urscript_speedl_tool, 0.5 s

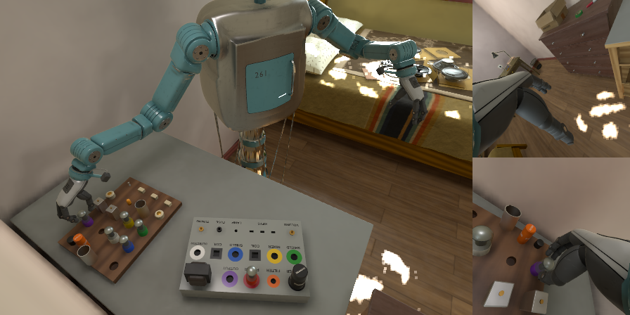R -527 734 509, 0 100 -1, -72 0 -70, 37, tips 15 21 125, 24 72 125, 6 73 125. L 614 611 851, 0 100 0, -47 0 88, 96, tips 15 12 123, 21 -106 124, 4 -106 125. Base. Camera 816, -2 70 72, 100 3 0

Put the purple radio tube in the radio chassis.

speedl(in_tool([0.000, 0.000, 0.006, 0.00, 0.00, 0.00]), a=5) # right
rq_move(205) # right
set_thumb([0.000, 0.022, 0.000]) # right
set_index([0.000, -0.021, 0.000]) # right
set_middle([0.001, -0.023, 0.000]) # right
speedl(in_tool([0.000, 0.000, 0.000, 0.00, 0.00, 0.00]), a=5) # left
rq_move(0) # left
set_thumb([0.000, 0.000, 0.000]) # left
set_index([0.000, 0.000, 0.000]) # left
set_middle([0.000, 0.000, 0.000]) # left
set_base([0.000, 0.000, 0.000])
